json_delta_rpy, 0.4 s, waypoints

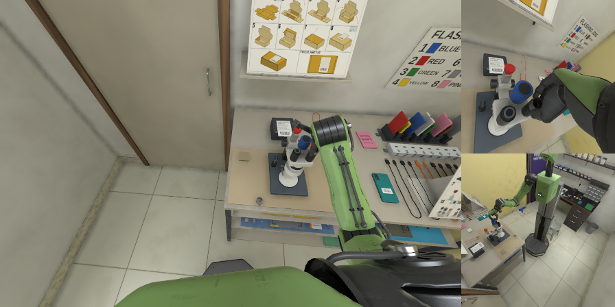R 484 -351 286, 2 0 -100, 64 -77 1, 23, tips 14 27 124, 24 65 125, 6 66 125, -10 43 56. Base. Camera 122 -8 822, 57 -6 -82, -11 -99 0

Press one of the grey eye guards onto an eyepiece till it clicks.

{"arm": {"position": {"x": 0.0, "y": -0.2, "z": -3.5}, "rotation": {"roll": 0.0, "pitch": 0.0, "yaw": 0.5}, "grip": 0.08, "thumb": {"thumb_x": 2.6, "thumb_y": 26.7, "thumb_z": -9.9}, "index": {"index_x": -2.5, "index_y": -15.0, "index_z": -5.0}, "middle": {"middle_x": -0.1, "middle_y": -12.4, "middle_z": -4.4}, "ring": {"ring_x": 0.0, "ring_y": 0.1, "ring_z": 0.0}}}
